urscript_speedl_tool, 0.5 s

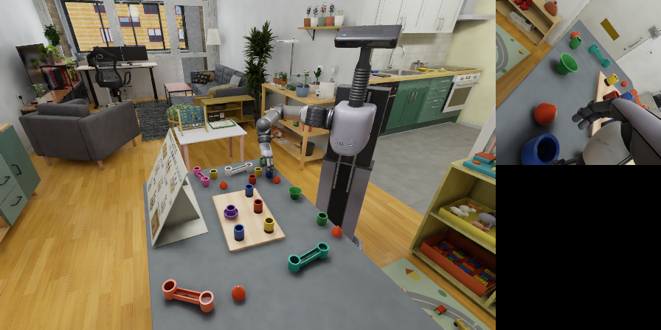R 95 565 980, 0 100 -1, 10 -1 -99, 52, tips 13 7 104, 20 72 105, 6 71 105, -8 34 55. Base. Camera 636, 0 49 87, 100 0 0

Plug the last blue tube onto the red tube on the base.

speedl(in_tool([0.002, -0.003, 0.003, 0.00, 0.01, -0.01]), a=5)
rq_move(91)
set_thumb([0.000, 0.000, 0.000])
set_index([0.000, 0.000, 0.000])
set_middle([0.000, 0.000, 0.000])
set_ring([0.000, 0.000, 0.000])
set_base([0.000, 0.000, 0.000])
